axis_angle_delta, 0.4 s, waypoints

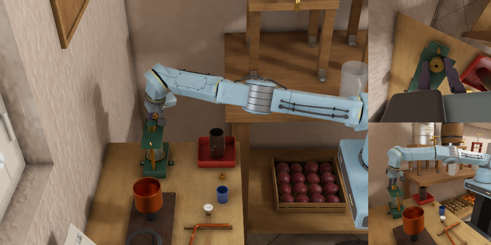R 822 -161 168, 25 -17 -95, -81 -58 -11, 26. Camera 544 1181 1224, 10 -78 -62, -100 -7 -6

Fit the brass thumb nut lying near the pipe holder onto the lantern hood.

position: 0.1 -1.1 0.3; rotation: 0.39 -0.17 -0.91 50.1; gripper: 0.0
